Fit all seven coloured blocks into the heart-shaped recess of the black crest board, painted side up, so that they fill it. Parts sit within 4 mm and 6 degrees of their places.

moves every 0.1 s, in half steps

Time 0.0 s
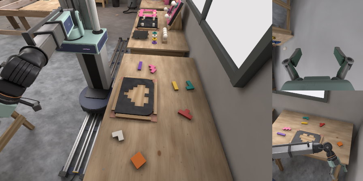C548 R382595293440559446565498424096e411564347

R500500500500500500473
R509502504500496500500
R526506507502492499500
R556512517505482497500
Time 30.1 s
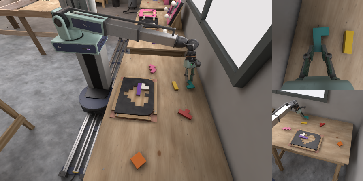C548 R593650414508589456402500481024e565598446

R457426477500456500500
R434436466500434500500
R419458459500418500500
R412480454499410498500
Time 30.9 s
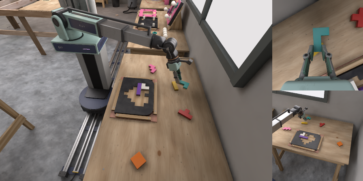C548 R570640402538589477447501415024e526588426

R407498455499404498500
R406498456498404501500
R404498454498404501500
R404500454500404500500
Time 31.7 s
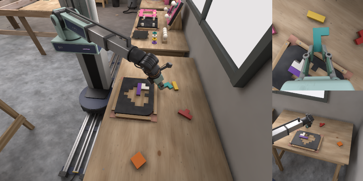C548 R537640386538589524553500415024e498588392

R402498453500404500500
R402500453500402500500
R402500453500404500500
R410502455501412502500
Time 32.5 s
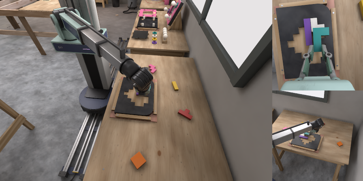C548 R512641374507589545599500485024e491589368

R487510494
R496508498
R499506498498498501500
R500504500
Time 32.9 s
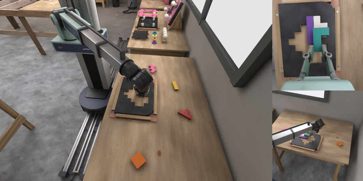C548 R511642374505589545599500489024e491590367

hold
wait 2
R502502499
R502506499
R502510499500498500500
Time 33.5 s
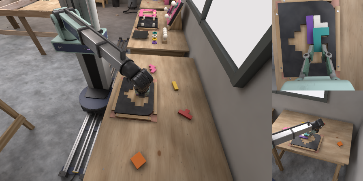C548 R511643373505589544599500489024e491591367

R500512500
R500514500
R500516500
R500516500
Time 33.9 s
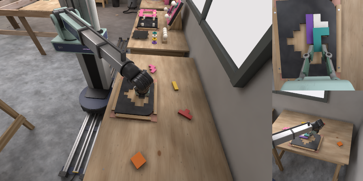C548 R511645373504589544599500490024e492593367

R500516500
R500514500
R500514500
R499514498
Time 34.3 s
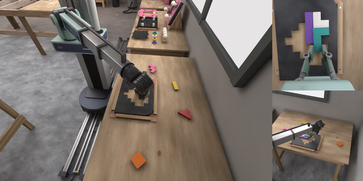C548 R511648373504589545599500490024e492595367

R499512498
hold
hold
hold
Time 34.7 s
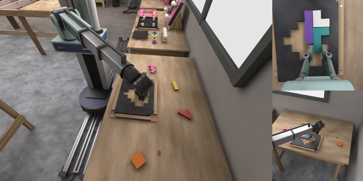C548 R511649373505589545599500490024e492596366

R500502500500500500510
R500502500500500500509
hold
hold
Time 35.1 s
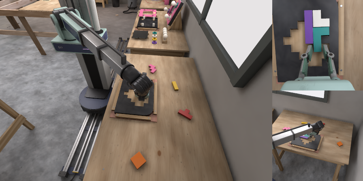C548 R511649373505589545599500490033e492596366

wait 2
R501484502
R505468504500504500500
R531454518502522499500
R557454535504544500540
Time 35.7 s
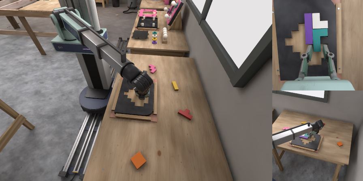C548 R512645374506589545599500486033e492593367

R584466551506564498540
R602480561508578497540
R612490564508584495540
R616494566507588493537
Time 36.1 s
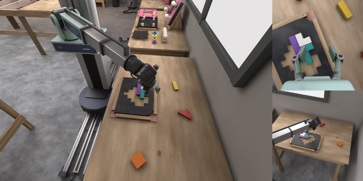C548 R524641381521588543589500455070e496590377

R616496566507588493500
R616498566506588491500
R613500566506588491500
R611502562505586490500
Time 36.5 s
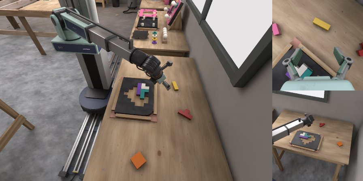C548 R543641392542586530558500419095e501591393

R600504557504578491500
R586508550502568492500
R564514538502550492500
R542518525501534494500
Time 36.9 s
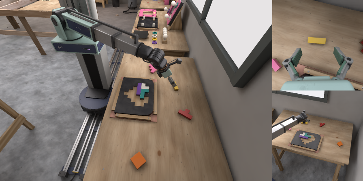C548 R560642402555583509517500401095e508593410

R523516514
R510514505499510498500
R504510502
R500508500
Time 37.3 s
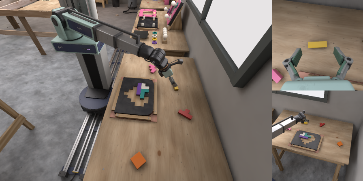C548 R563644403557582505508500400095e509595414

hold
R500504500
hold
hold
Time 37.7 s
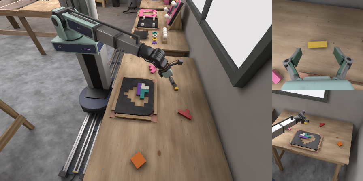C548 R563645403557582504508500400095e509596414

hold
R507502500
R514508500
R525520503
R531532504
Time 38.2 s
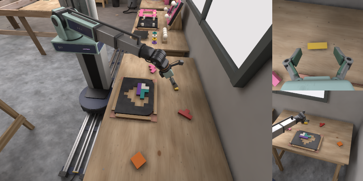C548 R565646403557582504508500400095e511597414

R525540503
R515544502
R506538501
R501528502
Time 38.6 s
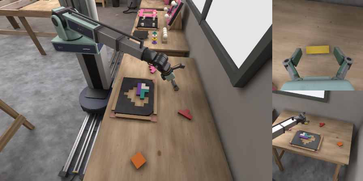C548 R568652404557582504508500400095e514603414

R500516500
hold
hold
R500502500500500500470
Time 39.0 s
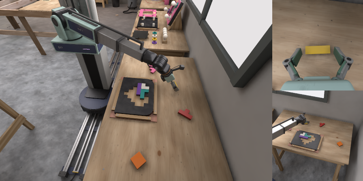C548 R568655404557582504508500400095e514605414

hold
R500500500
hold
hold
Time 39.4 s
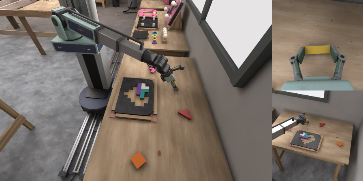C548 R568655404557582504508500400076e514605414

hold
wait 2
R500484500
R496466498
R475440494
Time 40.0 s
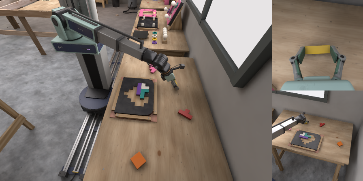C548 R568653404557582504508500400076e514603414

R449424490500504500500
R408434482500506500500
R375456475500510500500
R353480470500512500500
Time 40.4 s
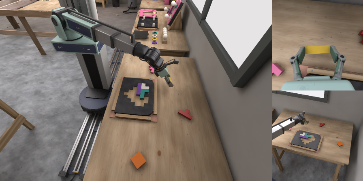C548 R553642401557582502504500400076e502594414

R344492466500512500500
R339496467500514500500
R339500467500514500500
R339500467500514500500
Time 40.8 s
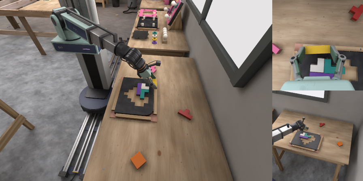C548 R527641395558582498497500400076e478593413

R345502468501512502500
R359502471501512502500
R378504476
R407508481500508500500
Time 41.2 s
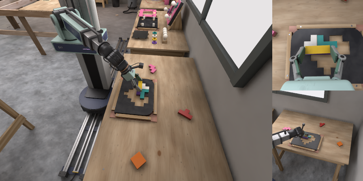C548 R505642391557582495491500400076e457593412

R437510486
R464510492
R483510496
R494508499
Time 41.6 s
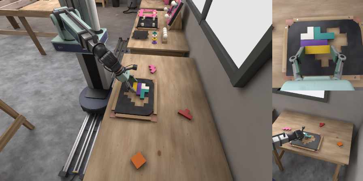C548 R499643389558582494489500401076e450594412

R500508500
hold
hold
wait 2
R498502501
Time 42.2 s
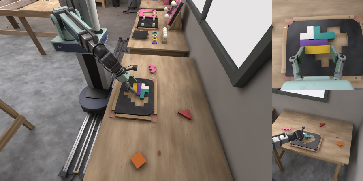C548 R499644389557582494489500401076e450595412

R498506501
R500510500
R500512500
R500514500
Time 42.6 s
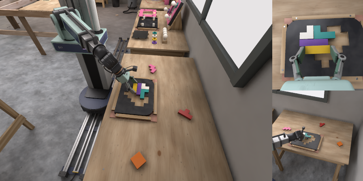C548 R499646389557582494489500401076e450596412

R500514500
R500514500
R500514500
R500516500
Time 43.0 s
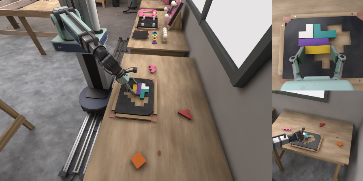C548 R499648389557582494489500401076e450598412

R500516500
R501516502
R501512502
hold
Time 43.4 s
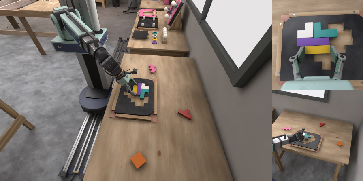C548 R499651390558582494489500401076e450600412

hold
R500500500500500500510
R500500500500500500509
hold
hold
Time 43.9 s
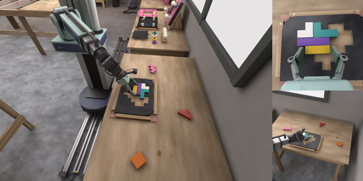C548 R499651390557582494489500401085e450600412

hold
hold
R500484500
R500468493500502500500
R502450466500510500500
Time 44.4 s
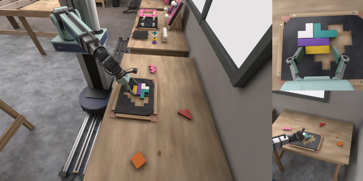C548 R499649389558582494489500401085e450598412

R503444430500518500484
R506454387500526500500
R508472360500532500500
R507488344500536500500
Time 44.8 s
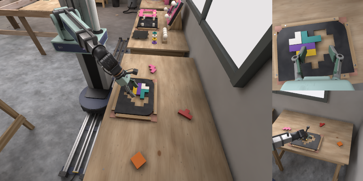C548 R499641375556582487477500403069e452592402

R508496336500538500500
R507498335499538498500
R507500335499538498500
R507500335497538499500
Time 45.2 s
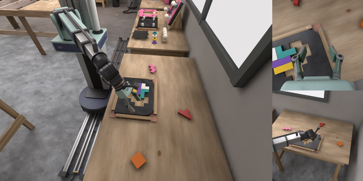C548 R501641352553582477460500408069e457592383

R507500335498538501500
R507500335498540501500
R505500333499540498500
R507500335499538498500
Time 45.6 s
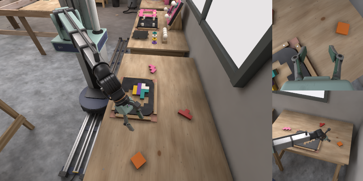C548 R502641325547582466441500419069e462593363

R505500340499538498500
R505502355498534501500
R503504375498530501500
R505508407498522501500
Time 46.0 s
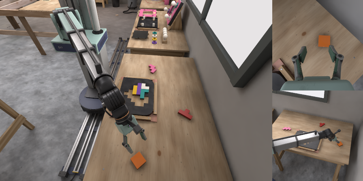C548 R503641298539581456425500434069e468593344

R501512435500516500500
R501512464
R499512484
R501508494
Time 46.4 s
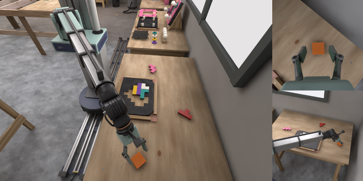C548 R503643289535581454421500439069e470595337

R500506500
R500504500
hold
hold
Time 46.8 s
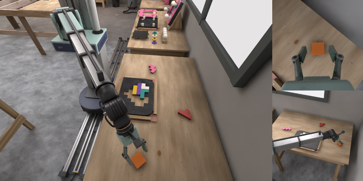C548 R503644289535581454420500439069e470596337

hold
R504504495
R509508487
R515520479
R519530474
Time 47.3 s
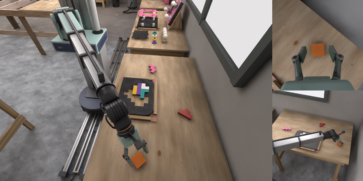C548 R504644288535581454420500439069e471597336

R517540478
R510546486
R503540493
R501530497
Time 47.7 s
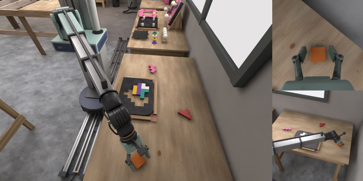C548 R506651285535581454420500439069e473603333

hold
R500508500
hold
R500502500500500500470
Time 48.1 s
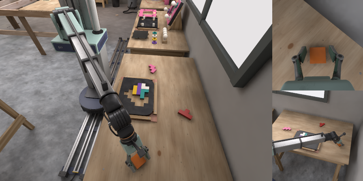C548 R506654285535581454420500439069e473604333

hold
hold
hold
hold
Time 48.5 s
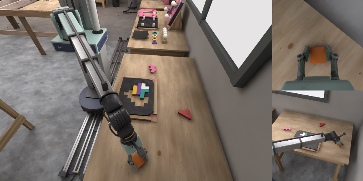C548 R506654285536581454420500439050e473604333

hold
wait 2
R500484500
R500466504
R497438525500506500500
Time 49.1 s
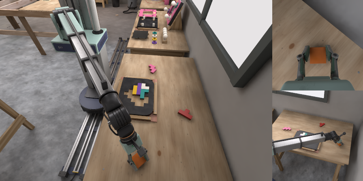C548 R506651285535581454420500439050e473603333

R497424554500514500500
R493432594498524501500
R492456629498534501500
R491478650500540500500
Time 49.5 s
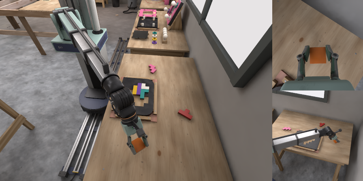C548 R505641300528581449413500451050e475593347

R490492660500542500500
R488498664500542500500
R488500664500542500500
R488500664500544500500
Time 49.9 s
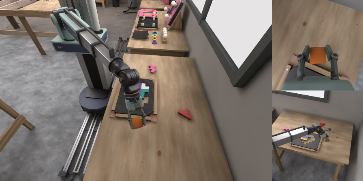C548 R503640327516581444404500472050e478593374

R488498664500544500500
R488500664500544500500
R489500661500542500500
R489502647500538500500
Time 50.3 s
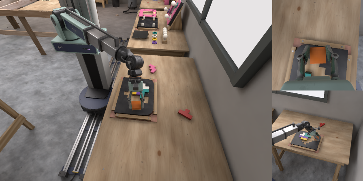C548 R502641353502581441400500496050e481592400

R490502627502534499500
R493506594502526499500
R496510564502518499500
R496512535
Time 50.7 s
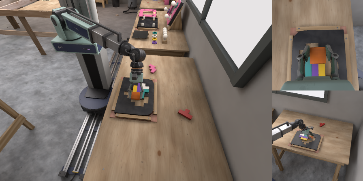C548 R500641368494581442400500510050e484593415

R499512517
R500510507
hold
R500504500
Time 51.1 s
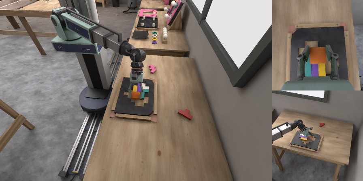C548 R500643369494581442401500511050e484594417

hold
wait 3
R500504500
R500506500
R500510500
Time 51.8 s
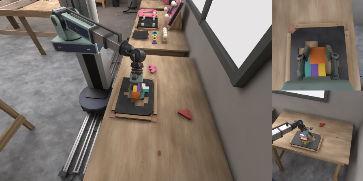C548 R500643369494581442401500511050e484595417

R500512500
R500514500
R500514500
R500514500
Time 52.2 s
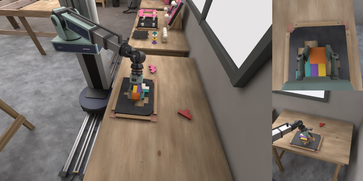C548 R500645369494581442401500511050e484597417

R500516500
R500516500
R500516500
R500514500
